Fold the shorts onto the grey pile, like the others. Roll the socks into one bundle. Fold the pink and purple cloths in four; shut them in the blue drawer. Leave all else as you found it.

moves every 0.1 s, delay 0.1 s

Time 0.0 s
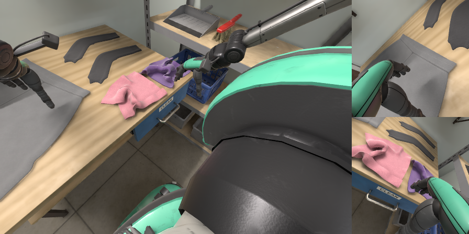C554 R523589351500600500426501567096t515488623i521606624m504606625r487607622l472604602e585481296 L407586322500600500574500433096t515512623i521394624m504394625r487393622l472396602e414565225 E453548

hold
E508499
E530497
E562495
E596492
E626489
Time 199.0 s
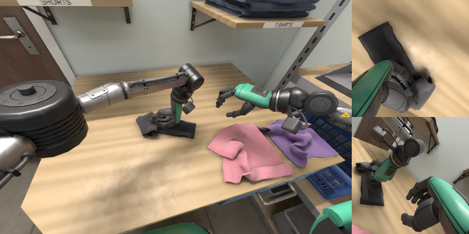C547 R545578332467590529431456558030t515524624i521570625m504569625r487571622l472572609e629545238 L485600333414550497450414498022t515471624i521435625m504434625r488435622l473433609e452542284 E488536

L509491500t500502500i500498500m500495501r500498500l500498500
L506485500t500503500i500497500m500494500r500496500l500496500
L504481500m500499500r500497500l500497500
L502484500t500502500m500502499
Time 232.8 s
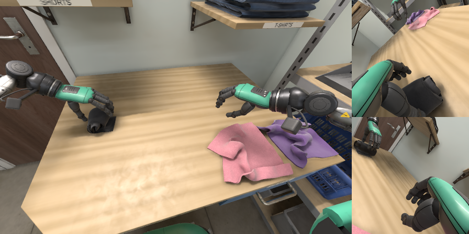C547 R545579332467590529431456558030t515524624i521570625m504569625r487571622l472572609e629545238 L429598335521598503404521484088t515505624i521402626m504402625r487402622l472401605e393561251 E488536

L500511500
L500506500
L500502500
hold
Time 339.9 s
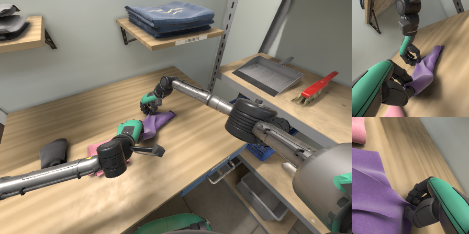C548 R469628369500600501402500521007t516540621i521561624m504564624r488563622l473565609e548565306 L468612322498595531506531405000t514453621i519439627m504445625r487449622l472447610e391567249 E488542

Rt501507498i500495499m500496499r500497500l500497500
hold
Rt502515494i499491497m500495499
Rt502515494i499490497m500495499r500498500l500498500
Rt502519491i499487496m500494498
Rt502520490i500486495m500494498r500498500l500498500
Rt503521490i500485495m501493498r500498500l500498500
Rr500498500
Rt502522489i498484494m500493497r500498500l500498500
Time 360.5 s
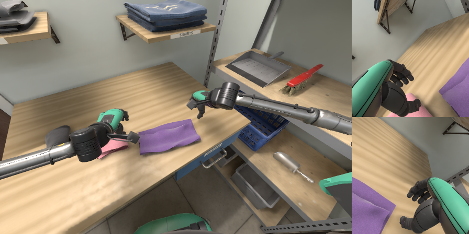C548 R526605354496599512467487593044t515517624i521576626m504576625r487576622l472579609e610554284 L450606331498594534506534406043t515482624i521424625m504424625r487424622l473422609e383556243 E488542

R515491502501500500500 L499488496493500500500
R507496501
hold
L500500500
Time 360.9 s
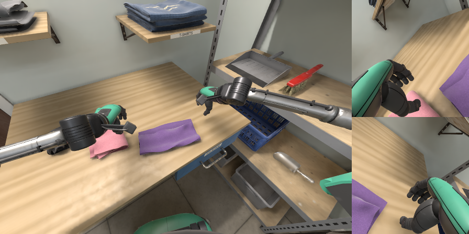C548 R531602355495599513467486593044t515517624i521576626m504576625r487576622l472579609e614550280 L450602329498597526506526404043t515482624i521424625m504424625r487424622l473422609e383552244 E488542

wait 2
R497499498500498500500 L497499498
R492499496500495500500 L493498495499500500500i500499500r500499500l500499500
R484500492499490499500 L486496491e492490486
R477500489499485499500 L481495488499500499500t500501500m500499500r500499500
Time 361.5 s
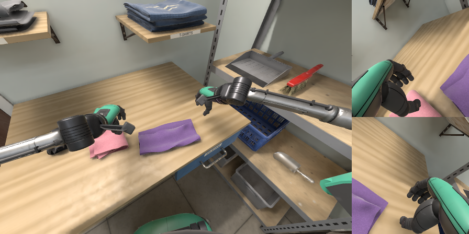C548 R530602354495599513464486592044t515517624i521576626m504576625r487576622l472579609e614550280 L449602328498597526506526404043t515482624i521424625m504424625r487424622l473421609e382552242 E488542

R474500487499483499500 L477494486498500499500
R473501486498482499500 L477493486498500500500i500499500r500499500l500499500
R473502486498482499500 L478493486498500500500
R473502487498481499500 L479494486498500500500t501501500m500499500
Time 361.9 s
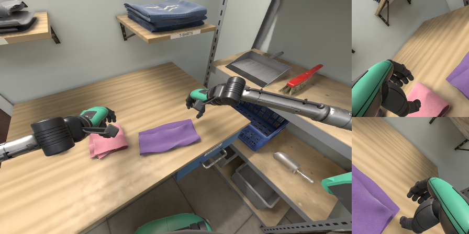C548 R520602349494599510444488582044t515517624i521576626m504576625r487576622l472579609e611552283 L441600323498597524506524403045t514483624i521423625m504423625r487423622l473421609e378547233 E488542

R473502487498482499500 L480494487498500500500
R473501487499482499500e488501513 L481494488498500500500t500502500i500499500m500499500r500499500l500499500
R474502487499482499500 L482494488t500501500
R475503488499482499500 L482494489499500500500t500501500m500499500r500499500l500499500
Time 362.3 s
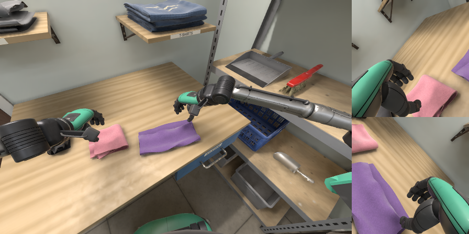C548 R509603343494600506425492566044t515517624i521576626m504576625r487576622l472579609e607553288 L433597317499598521506521402047t515484624i521422625m504422626r487422622l472420610e375543223 E488542

R474503488499481499500 L484494489499500500500t500501500r500499500
R474503489499481498500 L485495490i500499500m500499500r500499500l500499500
R474504489499482498500 L485495490499500500500t500501500
R474505489499482498500 L485495491498500500500t500501500i500498500m500499500r500499500l500499500
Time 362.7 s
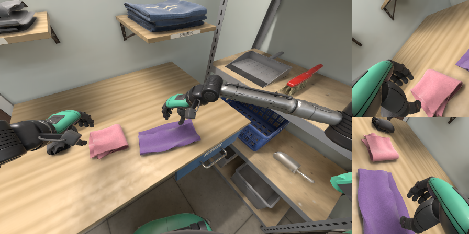C548 R499605338495600503410494544044t515517624i521576626m504576625r487576622l472579609e600555293 L426595313499598520506520402049t515485624i521422625m504421626r487421622l472419610e374539214 E488542

R474506489499482498500 L486495490t500501500
R474506490499482499500 L487495490t500502500m500499500r500498500l500498500
R475507490499482498500 L487495490499500500500
R475508490500482498500 L487495490t500502500i500498500m500498500r500498500l500498500
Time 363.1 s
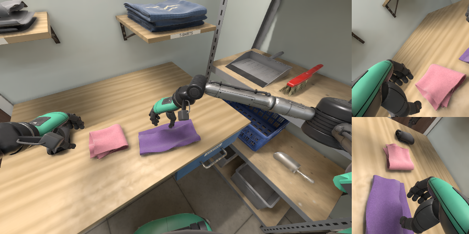C548 R487608333497600501401497517044t515517624i521576626m504576625r487576622l472579609e589558300 L420593308499598518506518402052t515486624i521420625m504420626r487419622l472417610e375535204 E488542

R474511489500482498500 L488495490498500500500
R474514489500482498500e470504511 L489495490t500502500m500498500r500498500l500499500
R475516490500482497500 L490495490498500499500
R477516492501484497500 L491495491498500499500i500499500m500499500l500499500
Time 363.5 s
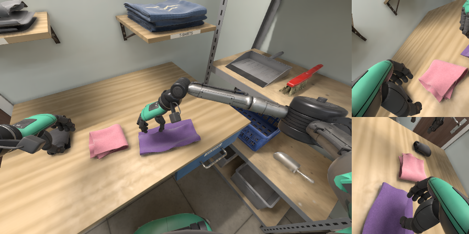C548 R478612329500600500400500494044t515517624i521576626m504576625r488576622l472579609e580560303 L415591305498599516506516402055t515488624i521418625m504418625r487418622l472415610e376533200 E488542

R483515493500488498500 L493496493498500500500
R489510495500492499500 L496497495
R495505498 L498499497
hold
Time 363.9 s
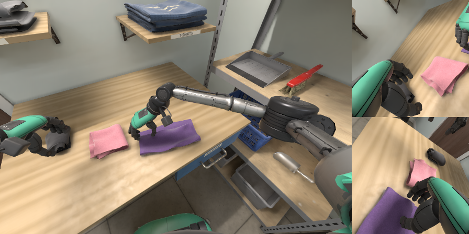C548 R471618327504600501403504476044t515517624i521576626m504576625r487576622l472579609e570562305 L413590302499599514506514401057t515489624i521417625m504418625r487417622l472414610e377532195 E488542

hold
hold
R499502498
R498505497
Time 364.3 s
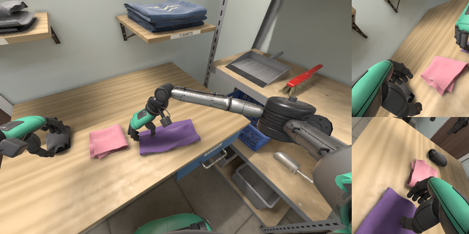C548 R470618326504600501403504475044t515517624i521576626m504576625r487576622l472579609e569562305 L412590301499599514506514401057t515489624i521417625m504418625r487417622l472414610e377531195 E488542

R496510495
R495513494
R496513494
R497512496
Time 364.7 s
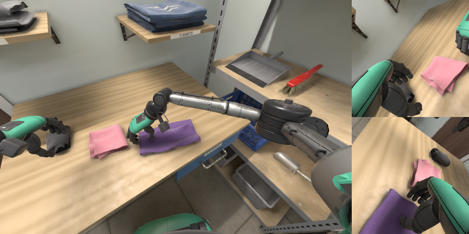C548 R469622324504600501403504475044t515517624i521576626m504576625r487576622l472579609e568564305 L412590301499599514506514401057t515489624i521417625m504418625r487417622l472414610e377531195 E488542

R499510498
R499509499
R500507500
R500507500
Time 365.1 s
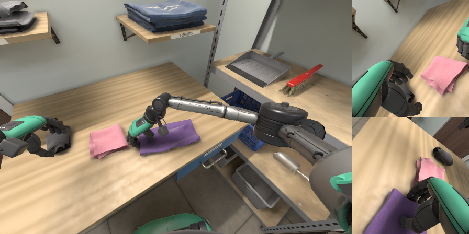C548 R468626324503600501403504475044t514517624i521576626m504576625r487576622l472579609e567566304 L412590301499599514506514401057t515489624i521417625m504418625r487417622l472414610e377531195 E488542

Rt501501500
R501506500
Rt501502500
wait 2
Rt500503500i500497500m500497500r500498500l500498500
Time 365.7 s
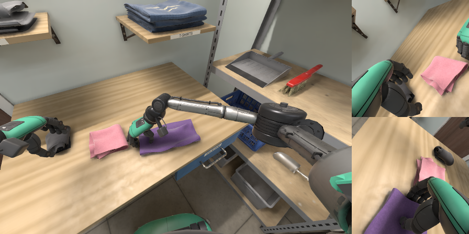C548 R468627324504600501403504475044t515517624i521576626m504576625r487576622l472579609e567566304 L412590301499599514506514401057t515489624i521417625m504418625r487417622l472414610e377531195 E488542

Ri500498500m500499500r500494500l500494500
Rt501510499i500495499m500497499l500494500
Rt500501500i500499500m500499500r500499500l500499500
Rt501507500i500497500m500498500r500497500l500497500
Rt501512499i500495500m500497500r500497500l500497500
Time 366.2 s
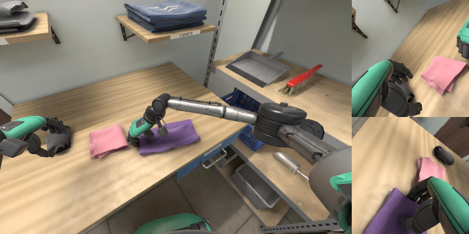C548 R468627324504600501403504476040t515518624i521573625m504574625r487572622l472574610e566566304 L412590301499599514506514401057t515489624i521417625m504418625r487417622l472414610e377531195 E488542

Rt501516497i500492498m500496499r500496500l500496500
Rt502523495i500490497m500494498r500497500l500497500
Rt502522495i500491498m500494499r500497500l500496500
Ri500493499m500495499r500497500
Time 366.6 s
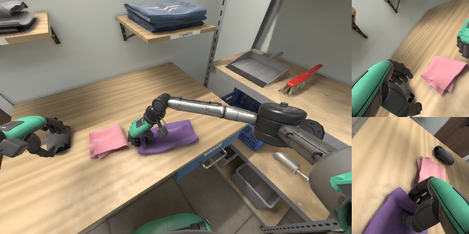C548 R468627324504600501403504475023t515529622i521564624m504569624r488568622l473570610e566566304 L412590301499599514506514401057t515489624i521417625m504418625r487417622l472414610e377531195 E488542

Rt501507499m500496500r500496500l500496500
Ri500495499m500496500r500495500l500496500
Rt500504499m500496500l500496500
Rt501508498i499494499m500495499r500496500l500496500
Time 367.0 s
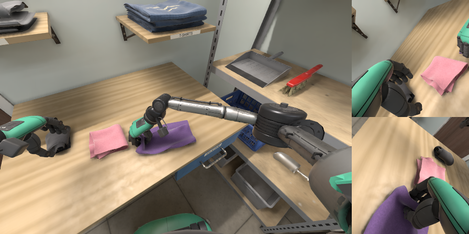C548 R468627324504600501403504475010t516537621i521561624m504565624r488563622l473565610e567566304 L412590301499599514506514401057t515489624i521417625m504418625r487417622l472414610e377531195 E488542

hold
Rt502516494i499489497m500494498
Rt502517493i500488496m500494498r500498500l500498500
Rt502522491i500486495m501492498r500498500
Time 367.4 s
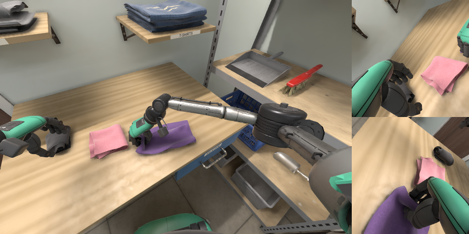C548 R468627324503600501403504475008t516538621i520560624m504562624r488560622l473561610e567566304 L412590301499599514506514401057t515489624i521417625m504418625r487417622l472414610e377531195 E488542

Rt503522490i500486495r500498500l500498500
Rt503523490i499485495m500492498r500498500
Rt502524489i499484494m500492497r500497500l500498500
Rm500491497l500498500
Rt502525489i499483494r500497499l500497500
hold
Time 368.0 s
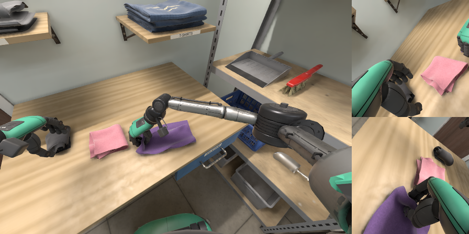C548 R468627324503600501403503475005t516539622i522559625m504560625r487556622l473558610e567566304 L412590301499599514506514401057t515489624i521417625m504418625r487417622l472414610e377531195 E488542

Ri498482493m500491496r500498500
Rt502526488i498481493m501490496r500498500l500499500
hold
Rl500499500
Rt503527487i499480492m500490496r500498500l500498500
hold
Rm500489496
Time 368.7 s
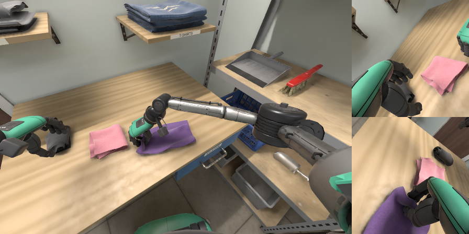C548 R468627324503600501403503475004t517539622i524558626m504559625r487553622l473554610e567566304 L412590301499599514506514401057t515489624i521417625m504418625r487417622l472414610e377531195 E488542

Ri495481492
Rt502528487
Rr500498500
Ri497480492l500499500
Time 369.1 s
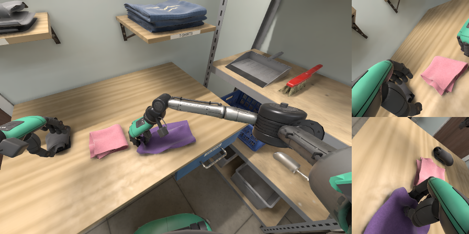C548 R468626324503600501403503475003t516540622i522558626m504558625r487552622l473554610e567566304 L412590301499599514506514401057t515489624i521417625m504418625r487417622l472414610e377531195 E488542

R502504500m501489496
R503502500
R504497501499500501500t505528486i501479491m501489495
R506492502499500503500m500488495l500499500
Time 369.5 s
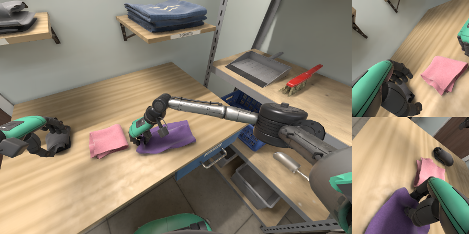C548 R468626324503600501403503475003t514540622i518558626m504558626r487551622l473553610e567566304 L412590301499599514506514401057t515489624i521417625m504418625r487417622l472414610e377531195 E488542

R506487502499500504500i500479491r500499499
R506484502499500504500
R506483502499500503500t503529486r500499500
R506484502499500503500
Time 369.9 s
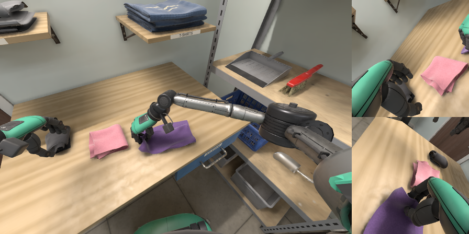C548 R470621324498600500403498475002t515540622i523557626m503557626r487550621l473552610e571566303 L412590301499599514506514401057t515489624i521417625m504418625r487417622l472414610e377531195 E488542

R505487501e508494501
R503491500499500502500i497479491l500499500e505495501
Rr500499500
R500498500m502488494
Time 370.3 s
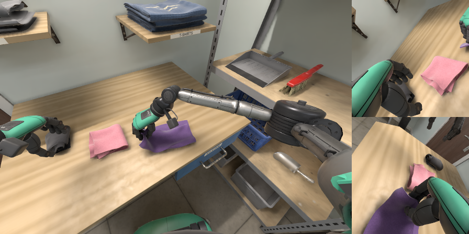C548 R472616325495600499403495475002t513540622i518558626m503558626r487550622l473551610e574564304 L412590301499599514506514401057t515489624i521417625m504418625r487417622l472414610e377531195 E488542

hold
hold
hold
R502496501500500501500
R505492502500500502500
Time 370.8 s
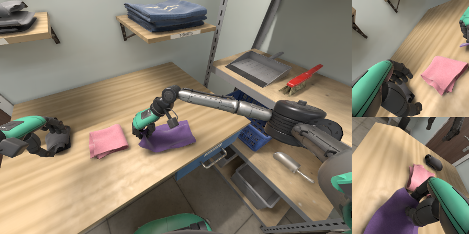C548 R472616325495600498403495475003t513540623i517558626m504558626r487549622l473551610e574564304 L412590301499599514506514401057t515489624i521417625m504418625r487417622l472414610e377531195 E488542

R509487503499500505500
R513483504498500507500
R517482506498500508500
R519483507498500508500
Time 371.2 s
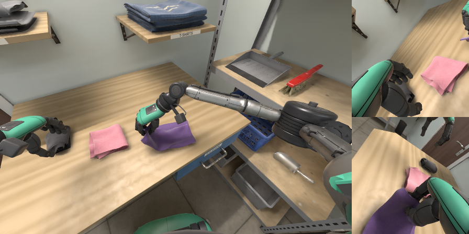C548 R476610326488599497404487476002t513540622i517558626m504558626r487549622l473551610e579563302 L412590301499599514506514401057t515489624i521417625m504418625r487417622l472414610e377531195 E488542

R521485508498500508500
R523486509498500508500
R524490508497500508500
R525493509497500509500
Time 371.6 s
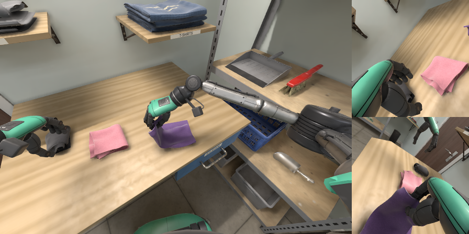C548 R484604329477597495406476476002t513541622i517558626m504558627r487549622l473551610e587563298 L412590301499599514506514401057t515489624i521417625m504418625r487417622l472414610e377531195 E488542

R525499509497500509500
R525505508498500510500e516505487
R524512507498500510500e513507487
R524516508497500510500e509510487
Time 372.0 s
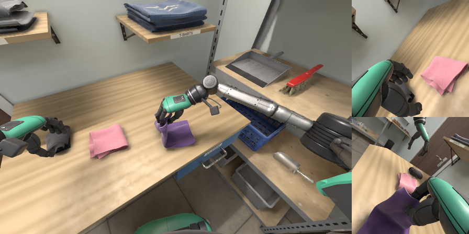C548 R495605333462592491411461477002t512541622i517559626m504559627r487549622l473551610e596565292 L412590301499599514506514401057t515489624i521417625m504418625r487417622l472414610e377531195 E488542

R522518507497499510500e505512488
R521518507497500510500
R519516506498500509500
R517513506498500507500
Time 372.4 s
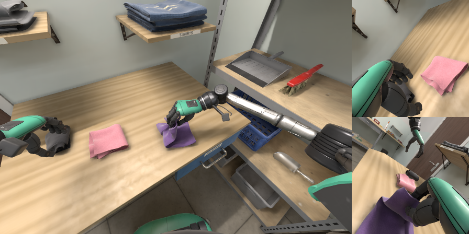C548 R502611336451587488416450479002t512541622i517559626m504559627r487549622l473551610e597569288 L412590301499599514506514401057t515489624i521417625m504418625r487417622l472414610e377531195 E488542

R515512505498500506500
R515512505498500507500
R514513505499500507500
R514513504499500506500
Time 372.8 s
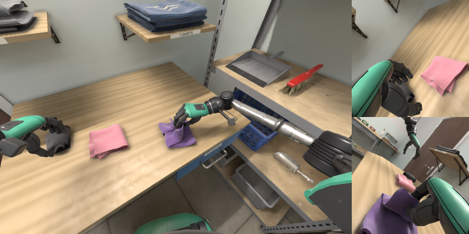C548 R508616338443581486421441480002t512542622i517559626m504559627r487549622l473551610e597573286 L412590301499599514506514401057t515489624i521417625m504418625r487417622l472414610e377531195 E488542

R513513503498500506500
R512512503498500506500
R508510502499500505500
R505506501499500503500
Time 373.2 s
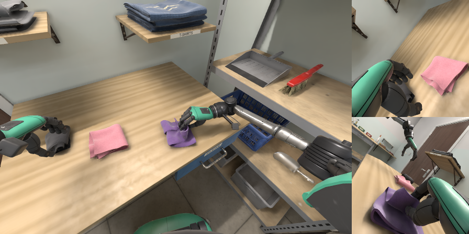C548 R513621339436575484427434481002t512542622i517559626m504559627r487549622l473551610e595577284 L412590301499599514506514401057t515489624i521417625m504418625r487417622l472414610e377531195 E488542

hold
hold
R500500500
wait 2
R500498500t506524489i503478492m500487494r500501500l499501500
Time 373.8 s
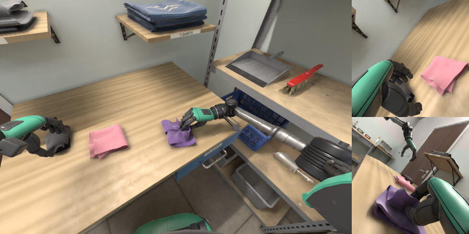C548 R513622339435574483428433482002t512542622i517559626m504559627r487549622l473551610e594577284 L412590301499599514506514401057t515489624i521417625m504418625r487417622l472414610e377531195 E488542

R499497500501500499500t504513496i503486495m500492496r500505500l499505500
R499496500501500498500t502495501i502499498m500500497r500509500l499513501
R499495499t501494502i499500499m501499498r500507500l500506500
R500495499500500498500t501487502i499505499m501504498r500510500l499509500
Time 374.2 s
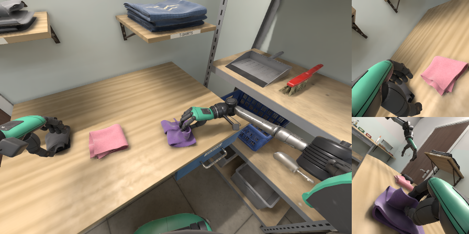C548 R513620339437576484427435481006t514539623i521560626m504561626r487555622l472559610e595576284 L412590301499599514506514401057t515489624i521417625m504418625r487417622l472414610e377531195 E488542

R500496500500500498500t501492501i500503499m500502499r500506500l501503499
R499496500501500498500t500489500i500508499m500507499r500509500l501507499
R499496500501500498500t500498500i500502500m500502500r500503500l501503499
R499496499t500496500i500506501m500506501r500507500l500508500e503494502
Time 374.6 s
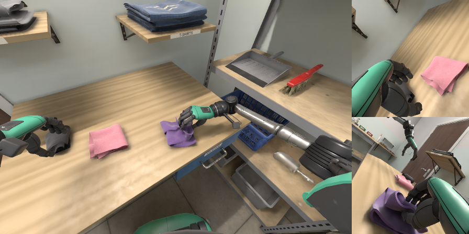C548 R513619339439578485425437481023t515527624i521565625m504565624r487565622l473565609e596575284 L412590301499599514506514401057t515489624i521417625m504418625r487417622l472414610e377531195 E488542

R500496500500500498500t500499500i500503501m500503501r500504500l500505500
R504496501501500495500t500493500i500508500m500508500r500509500l500509500
R508496502502500492500t500490500i500509500m500510500r500510500l500510500
R511496502503500490500t500492500m500508500
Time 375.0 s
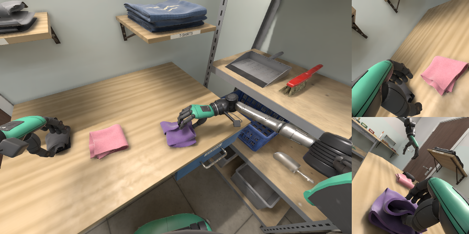C548 R514618340443581485422441480034t515522625i521572626m504572625r487572622l473574609e597573285 L412590301499599514506514401057t515489624i521417625m504418625r487417622l472414610e377531195 E488542

R513496503503500490500
R514495504502500491500
R514494504502500491500
R509496502
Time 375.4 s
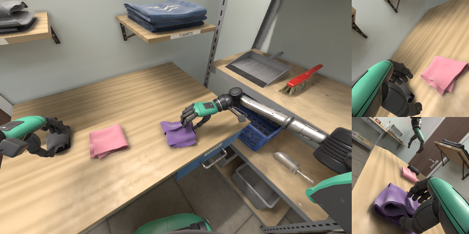C548 R519617341454588488415453478046t515516624i521577626m504578625r487578622l473580609e601569285 L412590301499599514506514401057t515489624i521417625m504418625r487417622l472414610e377531195 E488542

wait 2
R500499500
hold
R501497500500501499500
R503494500500503497500
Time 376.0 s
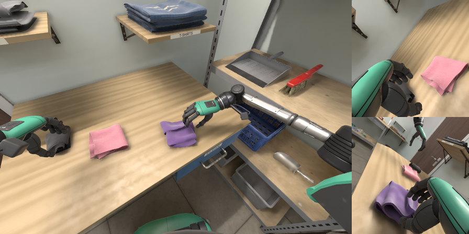C548 R521616341457590489413456478046t515516624i521577626m504578625r487578622l473580609e602567285 L412590301499599514506514401057t515489624i521417625m504418625r487417622l472414610e377531195 E488542

R508489501501506494500
R512483501502510491500
R514479500501513490500
R514479499500516491500
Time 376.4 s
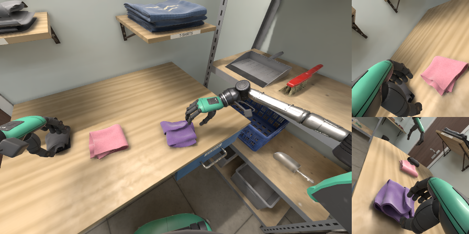C548 R525611342465594495407465486046t515516624i521577626m504578625r487578622l473580609e607563283 L412590301499599514506514401057t515489624i521417625m504418625r487417622l472414610e377531195 E488542

R513481497500518493500
R513483496500519494500
R512485495500518495500
R510486494500518496500
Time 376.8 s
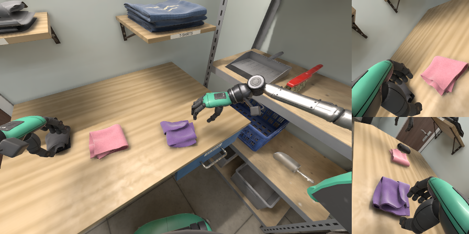C548 R531603341476597503404475513046t515516624i521577626m504578625r487578622l473580609e617551275 L412590301499599514506514401057t515489624i521417625m504418625r487417622l472414610e377531195 E488542

R507489494499515497500
R505493495499511498500
R502496497500506499500
hold
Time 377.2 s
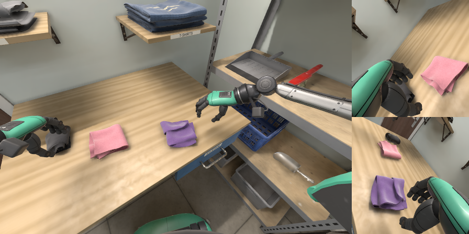C548 R534600339480598506407479529046t515516624i521577626m504578625r487578622l473580609e621546271 L412590301499599514506514401057t515489624i521417625m504418625r487417622l472414610e377531195 E488542

hold
hold
hold
R499502501500498501500
R497505503500496503500
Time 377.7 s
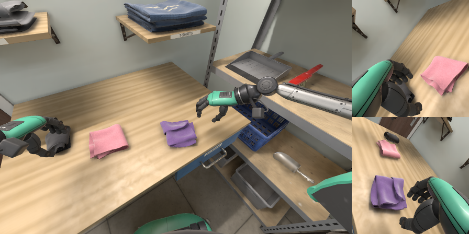C548 R533600339480598506407479529046t515516624i521577626m504578625r487578622l473580609e621545270 L412590301499599514506514401057t515489624i521417625m504418625r487417622l472414610e377531195 E488542

R494509505500492506500
R492512507501489509500
R491515507501487511500e489519512
R491516506501487512500
